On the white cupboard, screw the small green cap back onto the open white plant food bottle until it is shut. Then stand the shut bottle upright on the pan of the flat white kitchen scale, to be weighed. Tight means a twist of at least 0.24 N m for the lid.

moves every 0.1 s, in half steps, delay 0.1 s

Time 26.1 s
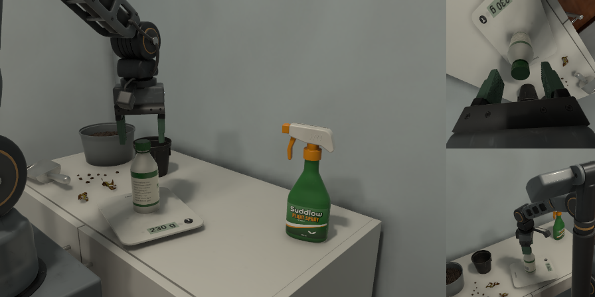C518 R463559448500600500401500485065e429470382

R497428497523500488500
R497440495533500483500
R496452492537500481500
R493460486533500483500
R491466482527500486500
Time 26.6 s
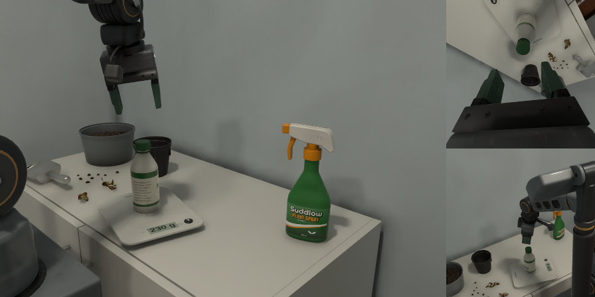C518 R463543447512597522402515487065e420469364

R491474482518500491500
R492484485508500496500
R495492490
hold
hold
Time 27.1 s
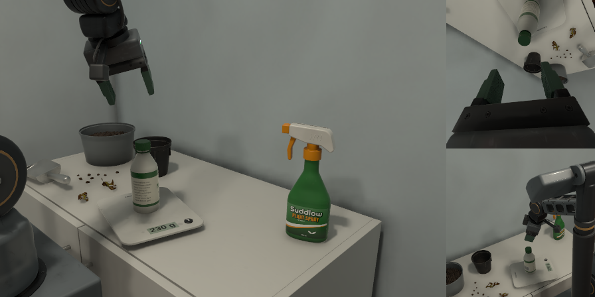C518 R461537443519591536403524490065e413472352

hold
hold
hold
hold
hold
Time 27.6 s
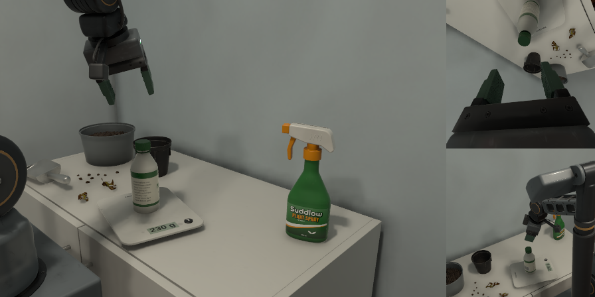C518 R461536443518592536403523490065e413472352

hold
hold
hold
hold
hold
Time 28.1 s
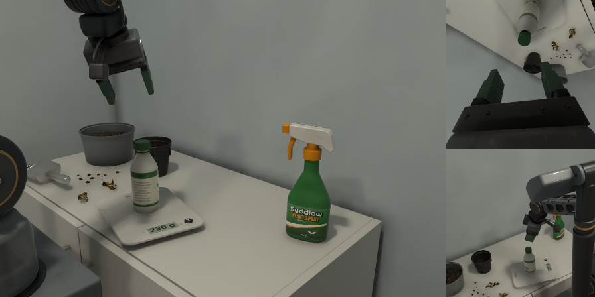C518 R461536443518592536403523490065e413472352

done
